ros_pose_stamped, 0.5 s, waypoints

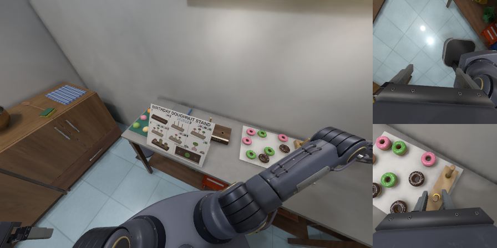R 198 -801 893, 50 -2 -87, -5 -100 0, 36. L 140 400 1087, 0 0 -100, 0 -100 0, 110. Base. Camera 45 -22 1531, 63 -17 -75, -26 -96 0
right_pose: {position: {x: 0.1982, y: -0.8008, z: 0.8928}, orientation: {x: 0.966, y: -0.024, z: 0.258, w: 0.006}}
right_gripper: {position: 0.0357}
left_pose: {position: {x: 0.1404, y: 0.3999, z: 1.0866}, orientation: {x: -1.000, y: 0.000, z: 0.001, w: 0.001}}
left_gripper: {position: 0.1100}
base: {forward: 0.0000, left: 0.0000, turn_left: 0.000}

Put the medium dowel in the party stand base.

right_pose: {position: {x: 0.1986, y: -0.8005, z: 0.8915}, orientation: {x: 0.966, y: -0.024, z: 0.257, w: 0.006}}
right_gripper: {position: 0.0000}
left_pose: {position: {x: 0.1403, y: 0.3999, z: 1.0866}, orientation: {x: -1.000, y: 0.000, z: 0.001, w: 0.001}}
base: {forward: 0.0000, left: 0.0001, turn_left: 0.000}
